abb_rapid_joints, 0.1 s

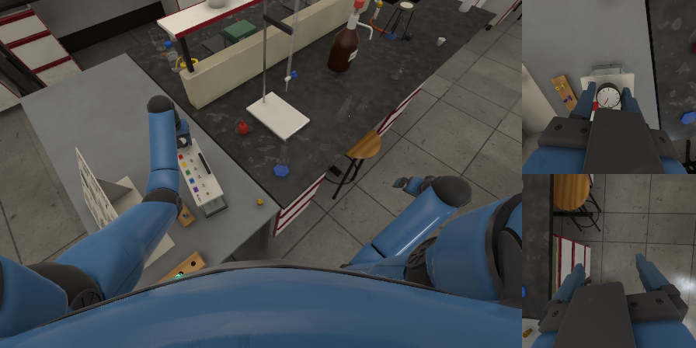R joints 52 -1 125 6 -96 -11, 357 -529 225, 37 -30 -88, -63 -78 0, 94. L joints 6 33 71 -1 -96 5, 652 281 176, 14 3 -99, 19 -98 0, 48. Torso joints 827. Base. Camera 96 -4 885, 48 -3 -88, -6 -100 0
T_ROB_R: MoveAbsJ [51.6,-1.3,124.7,5.8,-95.6,-10.6], vmax, fine, tool0;
T_ROB_R: g_MoveTo 94.0;
T_ROB_L: MoveAbsJ [6.2,32.6,71.5,-0.8,-95.8,4.7], vmax, fine, tool0;
T_ROB_L: g_MoveTo 47.6;
Set_torso [827.2];
Set_base [0.0,0.0,0.0];

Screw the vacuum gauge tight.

T_ROB_L: MoveAbsJ [6.1,32.7,71.3,-1.0,-95.7,5.8], vmax, fine, tool0;
T_ROB_L: g_MoveTo 53.6;
Set_base [-0.1,0.1,0.0];
